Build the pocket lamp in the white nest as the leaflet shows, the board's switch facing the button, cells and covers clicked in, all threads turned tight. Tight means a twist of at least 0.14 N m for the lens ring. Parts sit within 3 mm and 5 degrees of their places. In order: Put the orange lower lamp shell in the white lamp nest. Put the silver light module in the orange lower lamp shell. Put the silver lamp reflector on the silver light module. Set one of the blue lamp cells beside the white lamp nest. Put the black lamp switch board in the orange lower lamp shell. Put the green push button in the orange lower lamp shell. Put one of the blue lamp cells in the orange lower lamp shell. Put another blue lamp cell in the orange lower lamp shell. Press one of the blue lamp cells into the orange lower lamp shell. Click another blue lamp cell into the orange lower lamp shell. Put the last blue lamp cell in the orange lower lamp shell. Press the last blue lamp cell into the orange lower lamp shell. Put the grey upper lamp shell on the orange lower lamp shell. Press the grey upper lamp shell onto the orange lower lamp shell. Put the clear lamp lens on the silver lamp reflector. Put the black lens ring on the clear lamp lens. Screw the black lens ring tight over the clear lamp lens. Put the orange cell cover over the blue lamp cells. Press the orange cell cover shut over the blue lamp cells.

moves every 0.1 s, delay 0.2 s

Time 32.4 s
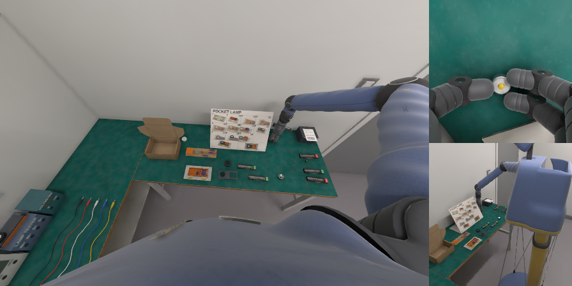C555 R614734423500600501448501414012t500481659i515516661m485515660e646575345 E495555

Rt500505498i500495498m500496499
hold
hold
hold
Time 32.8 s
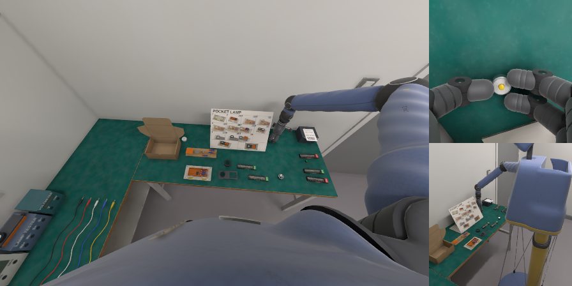C555 R614734423500600501448501414012t500481658i515516660m485515660e645575345 E495555

hold
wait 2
R499486498
R499472498500501500500
R500459499502503500500
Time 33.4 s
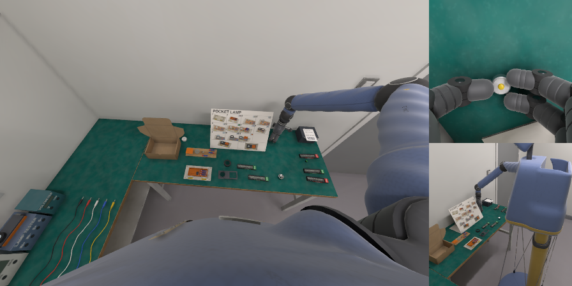C555 R614734423500600501448501414012t500481659i515516660m485515660e645575345 E495555

R499449499504504501500e521475483
R500441498507504503500e528471475
R500437498510505504500e535473463
R499437497513506505500e538480455
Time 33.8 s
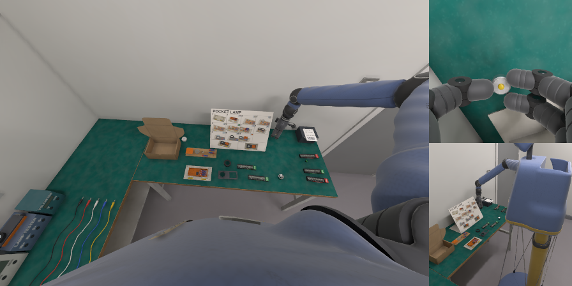C555 R614721422500600503446503416012t500481659i515516660m485515660e653566339 E495555

R496438495515507506500e538484449
R486441491516507508500e535490447
R473448486517507510500e530495449
R460464479517507512500e524504453
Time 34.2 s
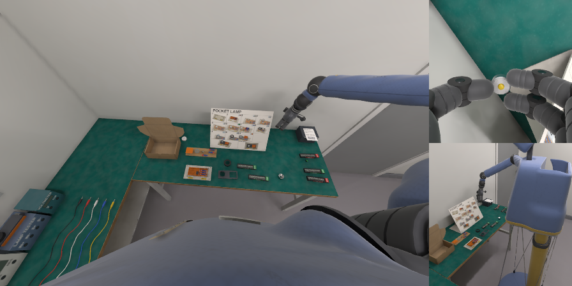C555 R613690422494597524437515424012t500481659i515516660m485515660e670555319 E495555

R450479475516506513500e519508462
R444491472513506515500
R442498471511506517500
R443501472508505517500
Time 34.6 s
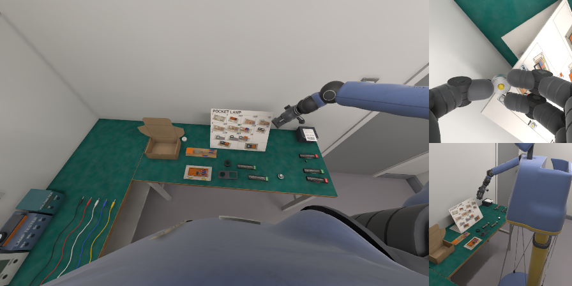C555 R597674415483586548427522436012t500481659i515516660m485515660e681555301 E495555

R443502472505504516500
R443501472501504516500e495510508
R442500472497503515500
R441500473494503513500
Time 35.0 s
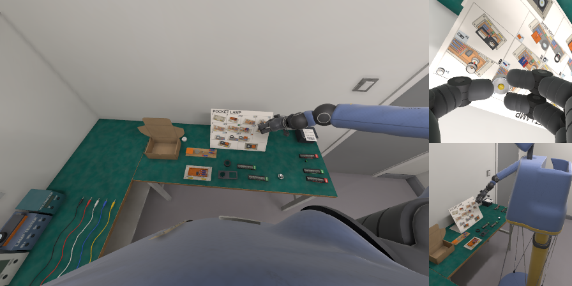C555 R572673403469574560417510445012t500481659i515516660m485515660e682561296 E495555

R442501472491503513500
R444500473490503512500e484509527
R443499473489503510500e481507533
R443499474486503507500e474503542
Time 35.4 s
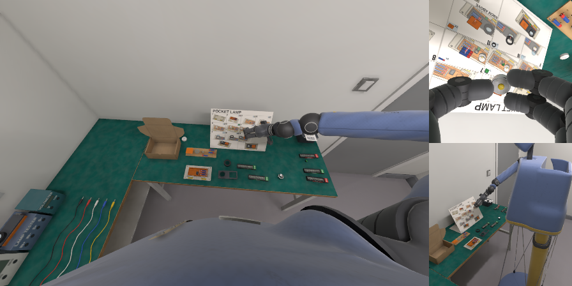C555 R547673391458571556414488450012t500481659i515516660m485515660e678565306 E495555

R443500474484503505500e467501548
R448505477483504501500e463510548
R453509479484504497500e458518547
R457512480485503495500e452510550
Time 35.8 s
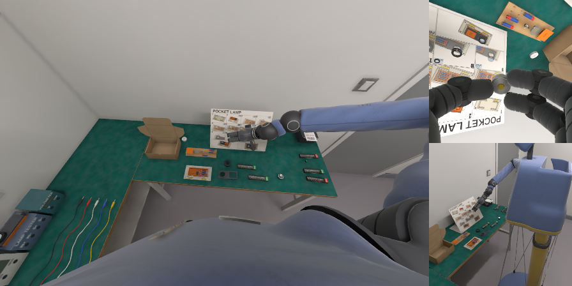C555 R525673381452575546414470458012t500481659i515516660m485515660e665567326 E495555

R462516482486504494500e446501551
R464519484486504492500
R466521485487504491500
R468524487489505490500
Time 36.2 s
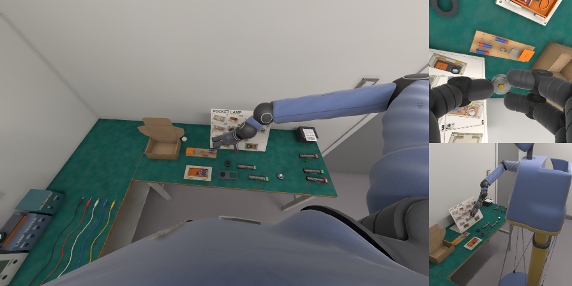C555 R503680370458586528410466473012t500481659i515516660m485515660e644572348 E495555

R469527487490505489500
R469528486490505489500e432509532
R468529486491505489500e431511527
R467530486493505489500e429516521
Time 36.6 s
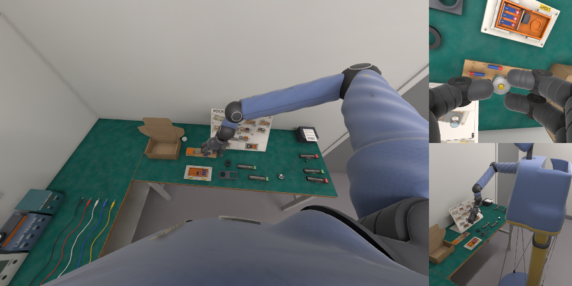C555 R492690365471594516405473483012t500481659i515516660m485515660e615575366 E495555

R465533484494505489500e427520516
R464536482494505489500e427524510
R464536483496504491500e433527504
R467533485498504493500e445526499
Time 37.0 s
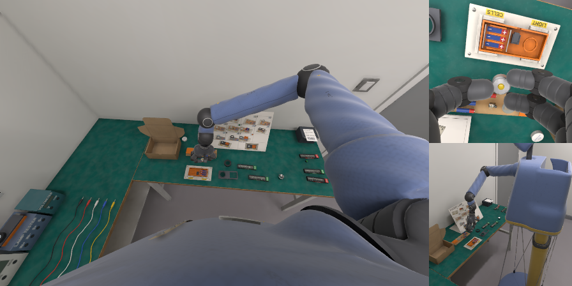C555 R476706357489599504401489495012t500481659i515516660m485515660e584582376 E495555

R475529487499503496500e461524496
R482523490500502499500e477519495
R491513495
hold
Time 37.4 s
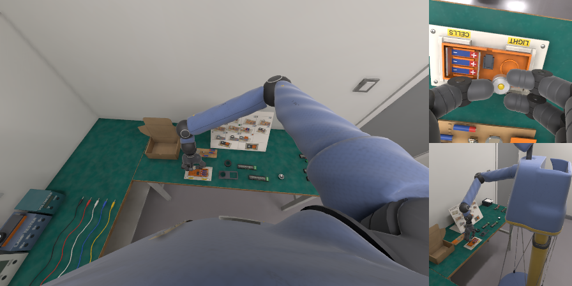C555 R463722351500600499400500501012t500481659i515516660m485515660e559593376 E495555

R499499499
hold
hold
hold
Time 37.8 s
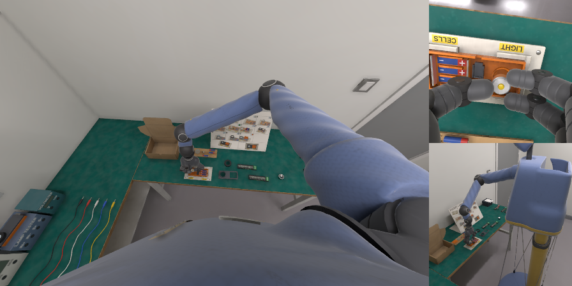C555 R461725350500600500400500502012t500481659i515516660m485515660e556596375 E495555

R499499500
R499500500
hold
R499499499
hold
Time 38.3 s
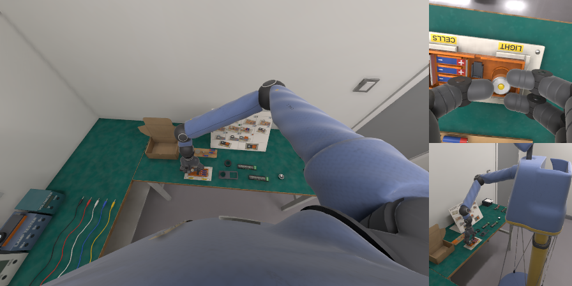C555 R461725350500600500400500502012t500481659i515516660m485515660e556596375 E495555

hold
R499500499500500499500
R499501499
R498504499
R499506499
R500507499
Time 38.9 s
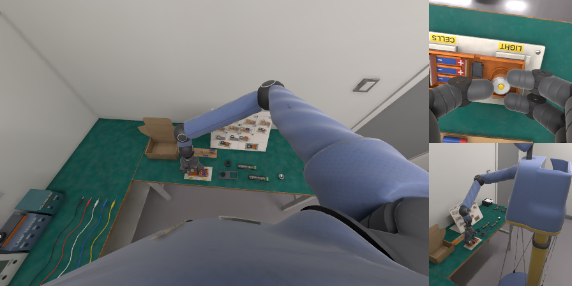C555 R461726350501600500400501502012t500481659i515516660m485515660e555596375 E495555

R500506499
R499505499
R499503499t500504498i500497498m500498499
R500501499t500501499i500499499m500499499
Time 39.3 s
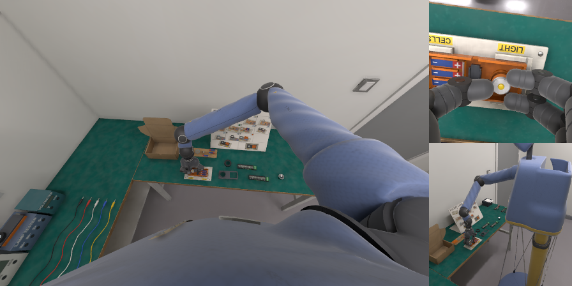C555 R461729350501600500400501502012t500481659i515516660m485515660e555598374 E495555

Rt500499500i500501500m500501500
Rt500498500i500502500m500502500
Rt500496500i500504500m500504500
R499499499t500497500i500505500m500505500
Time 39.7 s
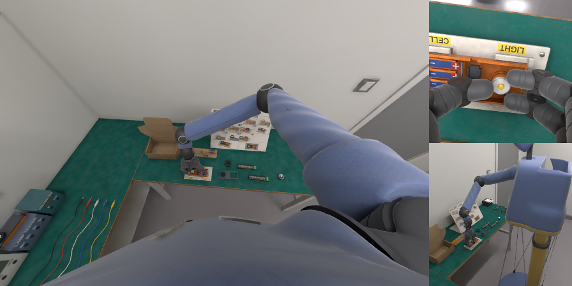C555 R461730350501600500400501502012t500481659i515516660m485515660e555599374 E495555

Ri500503500
hold
Rm500502500
hold
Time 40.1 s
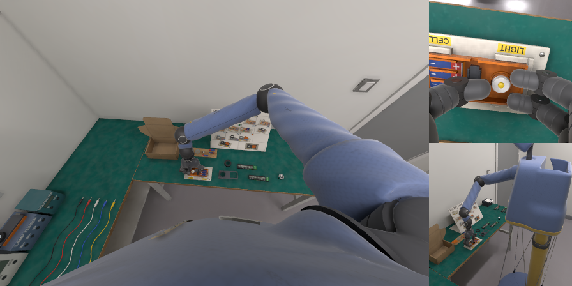C555 R461730350501600500400501502020t500477659i515520660m485519660e555599374 E495555

hold
Rm500502501
hold
R500498499t500496500i500505500m500506501
R503490499t500491500i500510500m500513501
R509481499501502501500m500512500e513485505
R524478498504508504500m500505500e535480505
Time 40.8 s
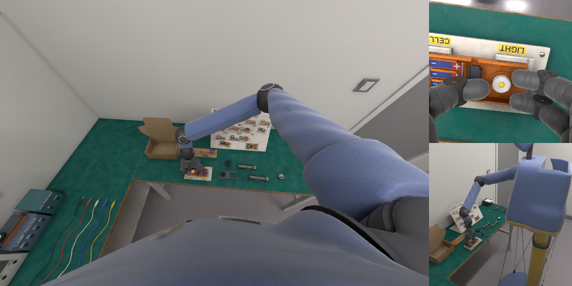C555 R461730350501600500400501502023t500476659i515521660m485522660e555599374 E495555

R538481498505513508500e562487499
R539486497505514512500e575497491
R533490498505513513500e575504484
R530493498505512513500e574507478
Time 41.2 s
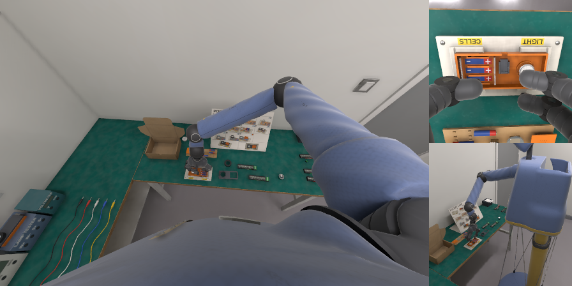C555 R471722350494600505401494513040t500468659i515530660m485532660e571593375 E495555

R528494497505512513500e576508473
R527494497504512514500
R527495498503512514500
R527496498503512514500
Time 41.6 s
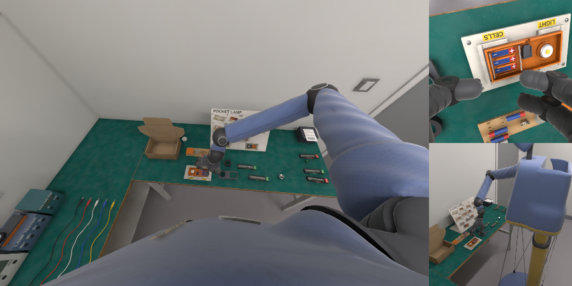C555 R484718349477596515409473530040t500468659i515530660m485531660e602594367 E495555

R526496498503512515500e572510448
R528497498503512516500e569508443
R531498498502514516500
R534498498500516517500
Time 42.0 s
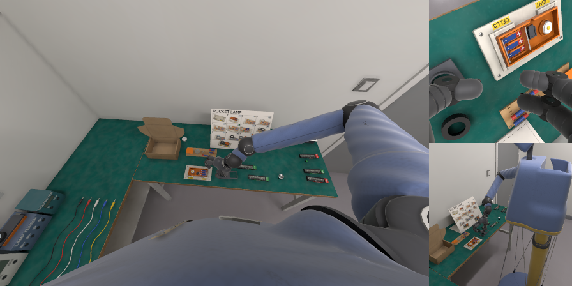C555 R496716349461589525423454545040t500468659i515530660m485531660e632599349 E495555

R537498498500517518500
R547499498498522518500e551497434
R557499498495528518500e546490436
R560500497492530516500e539486442
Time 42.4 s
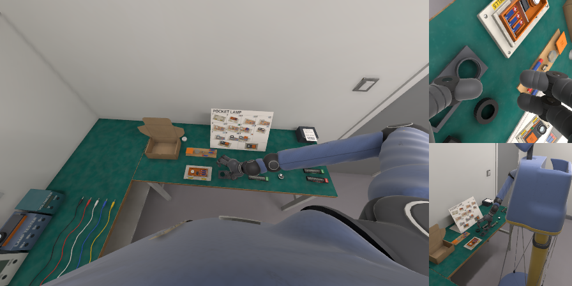C555 R513715349448577537454438563040t500468659i515530660m485531660e657602323 E495555

R560500496491531513500e531484452
R559500497491532511500e525483460
R558500498491532509500
R558501497491532507500
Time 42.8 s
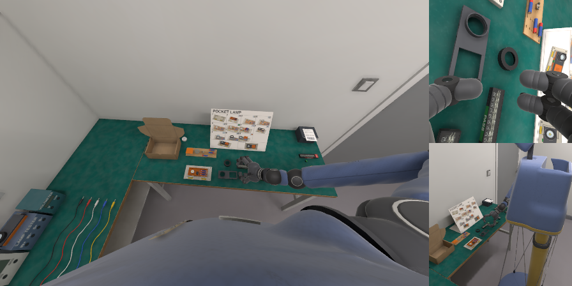C555 R536715349451572550496441581040t500468659i515530660m485531660e674596299 E495555

R558501497492532506500
R558503497493530506500e513481477
R559505497495528508500e512480477
R558507498497525510500e511481476
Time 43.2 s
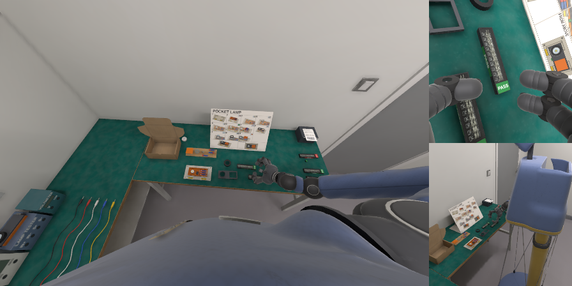C555 R567716348472575560548457576040t500468659i515530660m485531660e682589285 E495555

R558508497499522512500e510481476
R553509497500518512500e508484479
R546509498501513511500e506487483
R534511498501508508500e503493491
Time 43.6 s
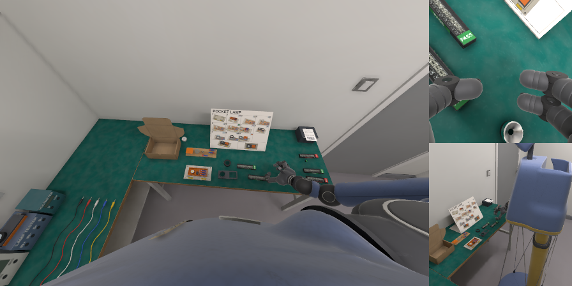C555 R593719348482574565579471554040t500468659i515530660m485531660e687580275 E495555

R522510498501505505500
R510506499501503502500
R503501499
hold
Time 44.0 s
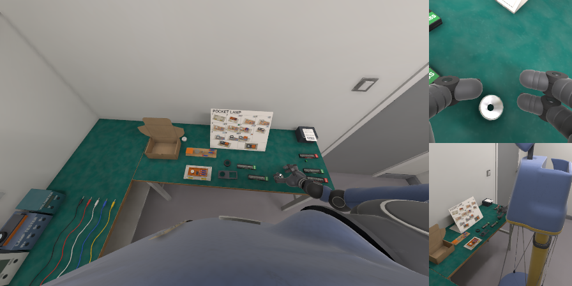C555 R607724347481571568587480544040t500468659i515530660m485531660e689576270 E495555

hold
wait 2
R498502496
R497505494501500499500
R498506494
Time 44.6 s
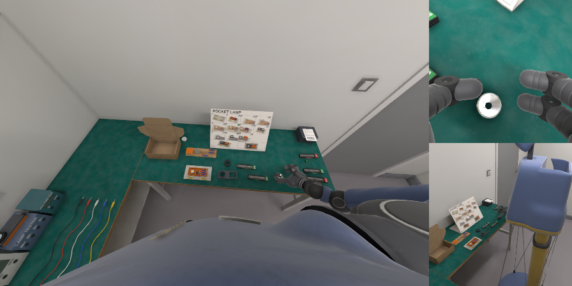C555 R607724347482571568588480544040t500468659i515530660m485531660e689577270 E495555

R498506495
R498507497
R499509498
R500509499
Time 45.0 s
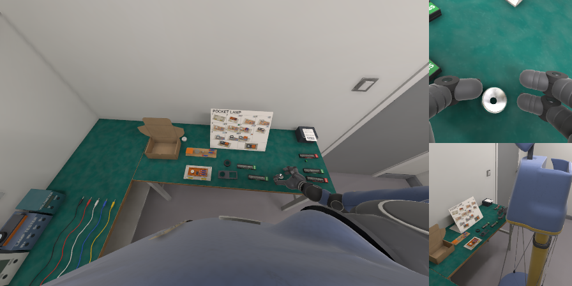C555 R606727345482571569587479544040t500468659i515530660m485531660e688579271 E495555

R499507499
R499505500
R499504500
hold
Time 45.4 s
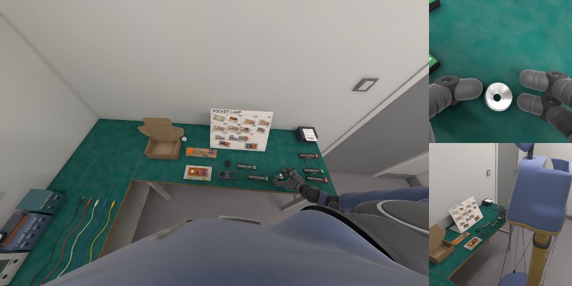C555 R606732345482571569587479544040t500468659i515530660m485531660e687583273 E495555

hold
Rt500505500i500495500m500495500
Rt500513500i500488500m500488500
Ri500488500m500488500
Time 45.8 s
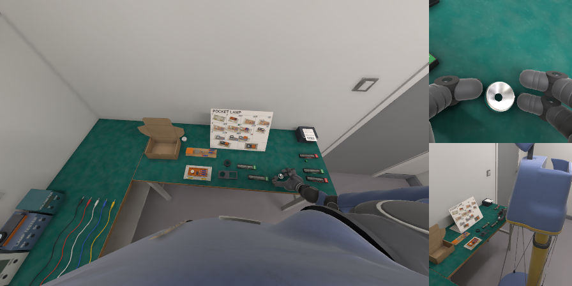C555 R606733345482571569587479544040t500468659i515530660m485531660e686584273 E495555

Rt500500499i500500499m500499499
Rt500498498i500503499m500499498
Rt500501497i500502499m500498497
Ri500499499
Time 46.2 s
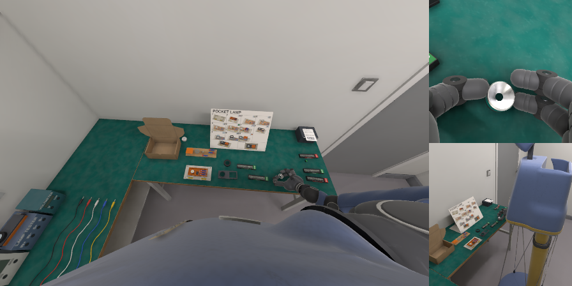C555 R606733345482571569587479544026t500475659i515522660m485525661e687584273 E495555

Rt500505499i500496499m500496499
hold
Rm500495499
Rm500494498
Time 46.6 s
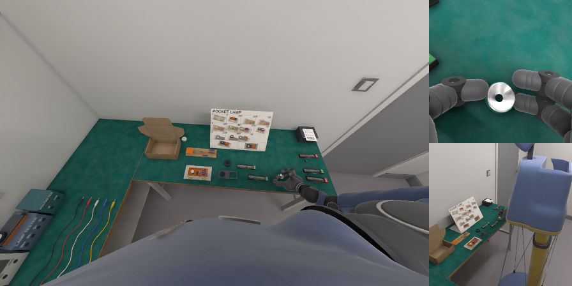C555 R606733345482571569587479544025t500476658i515521659m485525660e686584273 E495555

R499497499i500499500
R496489499t500504499
R490480499i500499500m500494498
R474476500500498499500
